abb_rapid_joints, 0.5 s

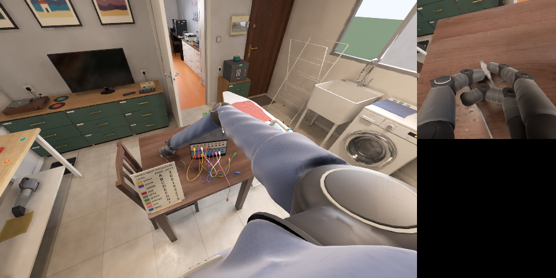R joints 73 23 -124 65 -14 -34 -122, 1041 -199 789, 72 -5 -69, -26 -95 -20, 0, tips 0 -15 168, 15 10 176, -15 -25 119. Torso joints 918. Base. Camera 129 -50 1738, 61 -39 -69, -54 -84 0
MoveAbsJ [72.8,22.5,-123.8,64.7,-14.3,-33.6,-122.5], vmax, fine, tool0;
g_MoveTo 0.0;
Set_thumb [0.0,-14.8,167.7];
Set_index [15.2,9.6,175.9];
Set_middle [-15.2,-25.4,119.3];
Set_torso [917.5];
Set_base [0.0,0.0,0.0];

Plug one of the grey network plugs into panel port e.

MoveAbsJ [74.3,25.2,-123.6,70.4,-15.1,-35.7,-121.9], vmax, fine, tool0;
Set_thumb [0.0,-8.2,164.1];
Set_index [15.2,-3.2,170.1];
Set_middle [-15.2,-25.4,119.7];
